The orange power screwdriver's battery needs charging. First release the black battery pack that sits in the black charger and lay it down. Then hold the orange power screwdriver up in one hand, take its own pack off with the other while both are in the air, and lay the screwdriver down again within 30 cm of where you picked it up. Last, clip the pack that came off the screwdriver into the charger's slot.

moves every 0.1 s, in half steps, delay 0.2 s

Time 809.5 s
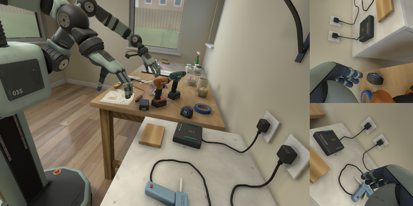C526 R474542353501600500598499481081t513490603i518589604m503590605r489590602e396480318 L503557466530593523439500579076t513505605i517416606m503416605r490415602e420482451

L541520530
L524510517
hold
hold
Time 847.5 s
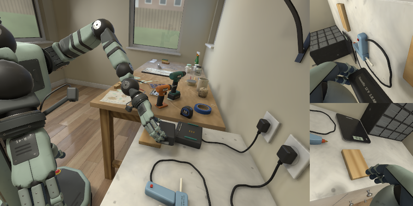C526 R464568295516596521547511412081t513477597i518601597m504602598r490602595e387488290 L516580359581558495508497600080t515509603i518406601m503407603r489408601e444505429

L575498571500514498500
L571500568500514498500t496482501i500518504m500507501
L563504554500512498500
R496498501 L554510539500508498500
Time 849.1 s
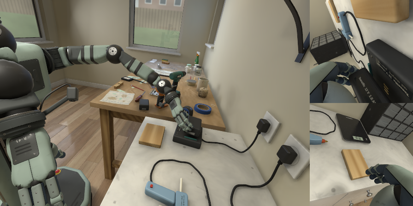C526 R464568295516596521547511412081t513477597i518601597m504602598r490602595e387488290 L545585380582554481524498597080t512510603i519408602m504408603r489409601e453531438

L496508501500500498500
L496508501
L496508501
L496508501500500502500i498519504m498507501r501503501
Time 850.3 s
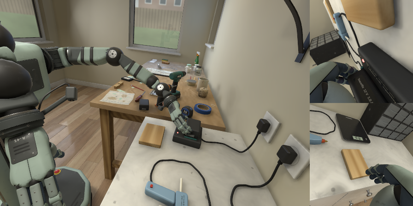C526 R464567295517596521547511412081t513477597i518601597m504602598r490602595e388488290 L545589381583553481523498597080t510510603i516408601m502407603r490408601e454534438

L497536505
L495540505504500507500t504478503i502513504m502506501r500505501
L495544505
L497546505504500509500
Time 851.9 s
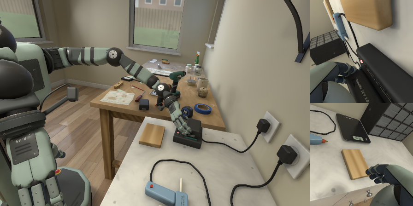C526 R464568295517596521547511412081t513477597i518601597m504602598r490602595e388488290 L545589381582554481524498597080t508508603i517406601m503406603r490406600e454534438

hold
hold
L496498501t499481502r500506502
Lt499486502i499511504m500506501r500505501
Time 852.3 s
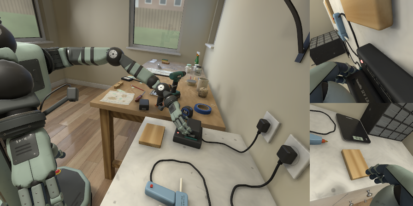C526 R464568295516596521547511412081t513477597i518601597m504602598r490602595e387488290 L545589381582554481524498597080t508508603i517406601m503406603r490406601e454534438

L496498501500500500500t500495501i500504501m500502500r500501500
Lt501500500i500500499m500499500r500499500
Li500500499m500499499r500499500
L496498501t500500501i500499500m500499499r500499499
Lt500500501i500499500m500499499r500499499
Lt500502500i500497498m500497498r500497498
Lt501505498i500493495m500493496r500494496
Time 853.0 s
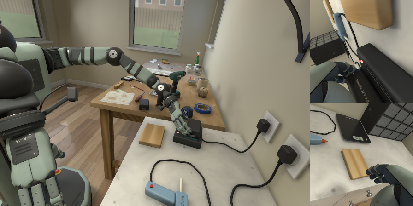C526 R464568295517596521547511412081t513477597i518601597m504602598r490602595e387488290 L545589381582554482524498597080t508511602i517405600m503405602r490405600e454534438

Lt503511494i500489492m500490493r500492494
Lt501512493i500491494m500492494
Lt500507495m500496497r500497498
Lt502501498i500499500m501500500r500501500
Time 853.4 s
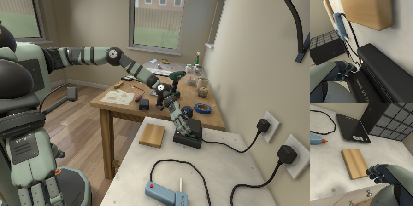C526 R464568295516596521547511412081t513477597i518601597m504602598r490602595e387488290 L545589381582554481524498597080t510517600i518397595m503398597r490399596e454534438

Li500502502m500502502r500502501
Li500503502
Li500503502m500502502
Li500503502m500503502
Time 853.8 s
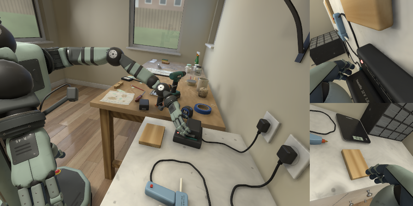C526 R464568295516596521547511412081t513477597i518601597m504602598r490602595e387488290 L545589381582554481524498597080t512523595i518393593m503395595r490397594e454534438

hold
Li500503502
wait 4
L496496501t500504498i500496497m500496497r500496497
L486478503
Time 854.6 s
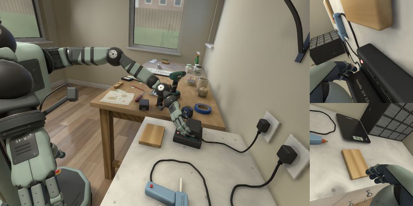C526 R464568295517596521547511412081t513477597i518601597m504602598r490602595e387488290 L545589381582554481524498597080t512523596i517399597m503398598r490398594e454534438

L475458508
L460436513498500500500
L446426516
L433428523
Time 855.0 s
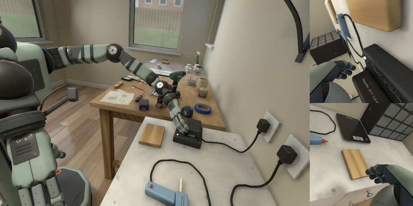C526 R464568295516596521547511412081t513477597i518601597m504602598r490602595e387488290 L543585382582554481524498597080t512526594i517396594m503395595r490394592e453528440

L423440530
L425450529e454432543
L434460525e457448538
L447468520500500502500e465462528
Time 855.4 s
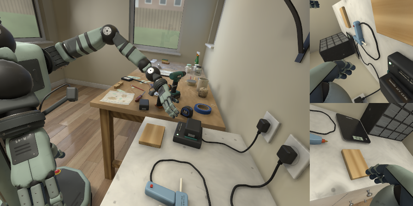C526 R464568295516596521547511412081t513477597i518601597m504602598r490602595e387488290 L529571386582554481524499597080t512526594i517395594m503394595r490394592e444508448

L460476515
L477488509
hold
L498498498
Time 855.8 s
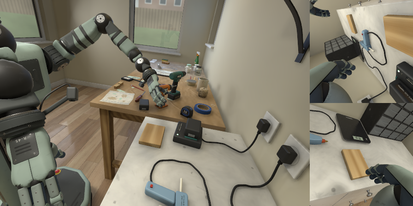C526 R464568295516596521547511412081t513477597i518601597m504602598r490602595e387488290 L518564391582555481523498597080t512526594i517395594m503394595r490394592e436498455

hold
hold
hold
hold
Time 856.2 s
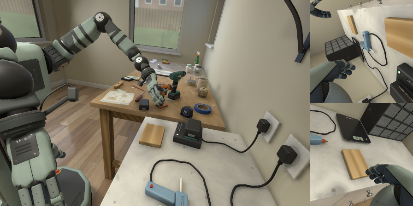C526 R464568295516596521547511412081t513477597i518601597m504602598r490602595e388488290 L517563391581555481524498597080t512526594i517395594m503394595r490394592e435498455

hold
hold
hold
hold
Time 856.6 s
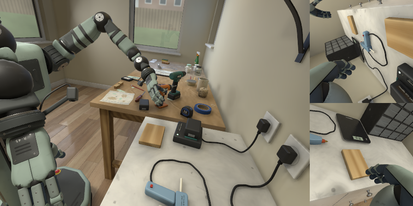C526 R464568295517596520547511412081t513477597i518601597m504602598r490602595e387488290 L517563391581555481524498597080t512526594i517395594m503394595r490394592e435498455

hold
hold
hold
hold
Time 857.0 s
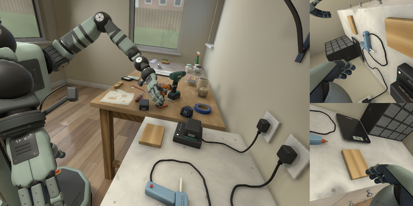C526 R464568295517596521547511412081t513477597i518601597m504602598r490602595e387488290 L517563391581555481524498597080t512526594i517395594m503394595r490394592e435498455

done
